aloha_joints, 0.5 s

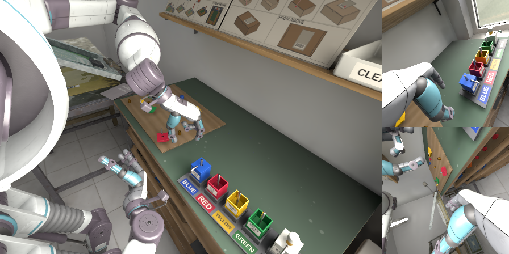R joints -6 45 -32 128 120 -39 37, 224 25 908, -29 82 49, 51 57 -64, 119, tips 21 -14 152, 30 130 154, 6 130 155. L joints 107 36 -113 140 29 -73 92, 460 -28 921, 0 -2 -100, -90 44 -1, 39, tips 22 -17 153, 21 -98 155, 9 -54 93. Torso joints 494. Base. Camera 171 -463 1395, 45 63 -63, 83 -56 3
[1.867, 0.622, -1.969, 2.438, 0.512, -1.282, 1.603, 0.33, 0.022, -0.017, 0.153, 0.021, -0.098, 0.155, 0.009, -0.054, 0.093, -0.107, 0.777, -0.563, 2.237, 2.099, -0.681, 0.649, 1.00, 0.021, -0.014, 0.152, 0.030, 0.130, 0.154, 0.006, 0.130, 0.155, 0.494, 0.000, 0.000, 0.000]

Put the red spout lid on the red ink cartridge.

[2.081, 0.837, -2.206, 2.384, 0.682, -0.633, 0.914, 0.32, 0.022, -0.016, 0.153, 0.021, -0.098, 0.155, 0.009, -0.055, 0.092, -0.106, 0.777, -0.562, 2.238, 2.100, -0.682, 0.649, 1.00, 0.021, -0.014, 0.152, 0.030, 0.130, 0.154, 0.006, 0.130, 0.155, 0.493, 0.000, 0.000, 0.000]
